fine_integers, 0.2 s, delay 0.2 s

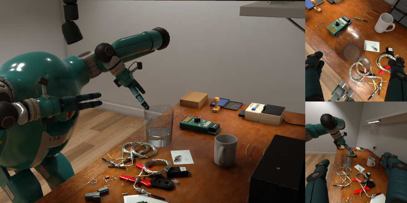R 402 -157 1055, 28 96 -7, 94 -25 22, 126, tips 0 -75 146, 12 74 147, -12 74 147. L 413 169 949, 47 36 -81, 64 -77 2, 126, tips 0 85 139, 12 -84 141, -12 -84 141. Camera 1076 -882 1402, -48 81 -35, 86 51 -1
40243,-15692,105546,-13809,-12991,-15191,12610,0,-7487,14559,1152,7361,14675,-1151,7361,14675,41302,16875,94940,-26539,-9642,-8723,12610,0,8499,13943,1152,-8398,14080,-1151,-8399,14080

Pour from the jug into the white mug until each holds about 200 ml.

40245,-15687,105542,-13803,-12996,-15192,12610,0,-7487,14560,1151,7361,14675,-1152,7360,14675,40672,16136,93812,-24046,-11356,-9609,12610,0,8498,14001,1152,-8391,14088,-1152,-8391,14088
